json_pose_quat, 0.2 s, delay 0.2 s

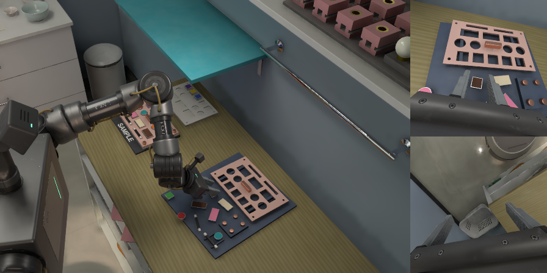R 416 -451 257, 0 0 -100, 0 100 0, 110. L 596 212 53, 70 21 -68, 28 -96 0, 36. Base. Camera 421 -803 1289, 10 71 -69, 99 -14 0
{"right": {"position": [0.416, -0.451, 0.257], "rotation": [0.000, 0.000, -1.000, 0.000], "gripper": 0.110}, "left": {"position": [0.596, 0.212, 0.053], "rotation": [0.057, -0.907, -0.132, -0.395], "gripper": 0.036}, "base": [0.000, 0.000, 0.000]}

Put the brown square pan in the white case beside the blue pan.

{"right": {"position": [0.417, -0.451, 0.257]}, "left": {"position": [0.596, 0.211, 0.042], "rotation": [0.055, -0.908, -0.128, -0.396]}}
